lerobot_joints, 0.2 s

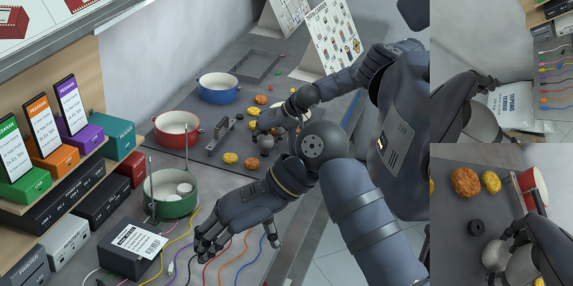R joints 110 130 -142 123 21 -37 24, 271 -529 31, -1 -34 -94, 100 -4 0, 35, tips 15 12 124, 15 81 125, 6 43 74, -10 40 66, -22 39 60. L joints 75 61 -42 124 71 -102 51, 475 270 375, 0 0 -100, -100 0 0, 96, tips 15 12 123, 21 -106 124, 4 -106 125, -13 -107 122, -28 -104 102. Torso joints 788. Base. Camera 575 861 973, -8 -82 -56, -100 8 2
{"right_j1.pos": 109.7, "right_j2.pos": 130.0, "right_j3.pos": -142.4, "right_j4.pos": 123.5, "right_j5.pos": 21.4, "right_j6.pos": -37.2, "right_j7.pos": 24.2, "right_grip.pos": 36, "right_thumb_x.pos": 14.9, "right_thumb_y.pos": 12.4, "right_thumb_z.pos": 124.3, "right_index_x.pos": 15.2, "right_index_y.pos": 80.6, "right_index_z.pos": 125.1, "right_middle_x.pos": 6.2, "right_middle_y.pos": 43.4, "right_middle_z.pos": 74.5, "right_ring_x.pos": -9.8, "right_ring_y.pos": 40.3, "right_ring_z.pos": 66.2, "right_little_x.pos": -21.5, "right_little_y.pos": 39.1, "right_little_z.pos": 60.0, "left_j1.pos": 75.3, "left_j2.pos": 61.4, "left_j3.pos": -42.4, "left_j4.pos": 123.6, "left_j5.pos": 71.2, "left_j6.pos": -101.7, "left_j7.pos": 50.5, "left_grip.pos": 100, "left_thumb_x.pos": 15.1, "left_thumb_y.pos": 12.0, "left_thumb_z.pos": 123.1, "left_index_x.pos": 21.1, "left_index_y.pos": -105.7, "left_index_z.pos": 124.2, "left_middle_x.pos": 4.0, "left_middle_y.pos": -106.2, "left_middle_z.pos": 125.3, "left_ring_x.pos": -12.5, "left_ring_y.pos": -106.9, "left_ring_z.pos": 121.5, "left_little_x.pos": -28.1, "left_little_y.pos": -104.4, "left_little_z.pos": 102.2, "t1.pos": 787.6, "forward.pos": 0.0, "left.pos": 0.0, "turn_left.pos": 0.0}

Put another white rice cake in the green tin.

{"right_j1.pos": 109.7, "right_j2.pos": 130.0, "right_j3.pos": -142.4, "right_j4.pos": 123.5, "right_j5.pos": 21.4, "right_j6.pos": -37.2, "right_j7.pos": 24.2, "right_grip.pos": 27, "right_thumb_x.pos": 14.8, "right_thumb_y.pos": 16.7, "right_thumb_z.pos": 124.3, "right_index_x.pos": 15.1, "right_index_y.pos": 74.5, "right_index_z.pos": 125.2, "right_middle_x.pos": 6.3, "right_middle_y.pos": 43.5, "right_middle_z.pos": 74.6, "right_ring_x.pos": -10.6, "right_ring_y.pos": 40.3, "right_ring_z.pos": 65.8, "right_little_x.pos": -21.3, "right_little_y.pos": 39.1, "right_little_z.pos": 60.1, "left_j1.pos": 75.3, "left_j2.pos": 61.4, "left_j3.pos": -42.4, "left_j4.pos": 123.7, "left_j5.pos": 71.2, "left_j6.pos": -101.7, "left_j7.pos": 50.5, "left_grip.pos": 100, "left_thumb_x.pos": 15.1, "left_thumb_y.pos": 12.0, "left_thumb_z.pos": 123.1, "left_index_x.pos": 21.1, "left_index_y.pos": -105.7, "left_index_z.pos": 124.2, "left_middle_x.pos": 4.0, "left_middle_y.pos": -106.2, "left_middle_z.pos": 125.3, "left_ring_x.pos": -12.5, "left_ring_y.pos": -106.9, "left_ring_z.pos": 121.5, "left_little_x.pos": -28.1, "left_little_y.pos": -104.4, "left_little_z.pos": 102.2, "t1.pos": 787.6, "forward.pos": 0.0, "left.pos": 0.0, "turn_left.pos": 0.0}
